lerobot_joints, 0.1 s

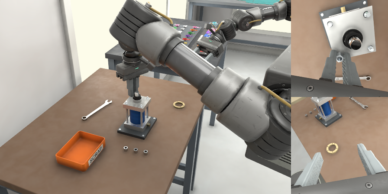R joints 112 65 -122 116 -17 25 -101, 513 -226 156, 22 84 -50, 97 -26 0, 66. L joints 116 8 -117 80 -71 29 149, 585 110 131, 0 0 -100, 20 98 0, 12. Torso joints 639. Base. Camera -3 776 658, 53 -67 -53, -78 -62 0
{"right_j1.pos": 111.9, "right_j2.pos": 65.1, "right_j3.pos": -121.8, "right_j4.pos": 115.6, "right_j5.pos": -17.3, "right_j6.pos": 24.5, "right_j7.pos": -101.3, "right_grip.pos": 60, "left_j1.pos": 116.1, "left_j2.pos": 7.6, "left_j3.pos": -117.5, "left_j4.pos": 80.0, "left_j5.pos": -71.4, "left_j6.pos": 29.3, "left_j7.pos": 149.4, "left_grip.pos": 11, "t1.pos": 638.8, "forward.pos": 0.0, "left.pos": 0.0, "turn_left.pos": 0.0}

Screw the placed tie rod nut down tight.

{"right_j1.pos": 111.9, "right_j2.pos": 65.2, "right_j3.pos": -121.8, "right_j4.pos": 115.6, "right_j5.pos": -17.3, "right_j6.pos": 24.5, "right_j7.pos": -101.3, "right_grip.pos": 60, "left_j1.pos": 116.4, "left_j2.pos": 7.5, "left_j3.pos": -118.1, "left_j4.pos": 80.1, "left_j5.pos": -70.7, "left_j6.pos": 29.7, "left_j7.pos": 145.2, "left_grip.pos": 0, "t1.pos": 638.8, "forward.pos": -0.1, "left.pos": 0.0, "turn_left.pos": 0.0}
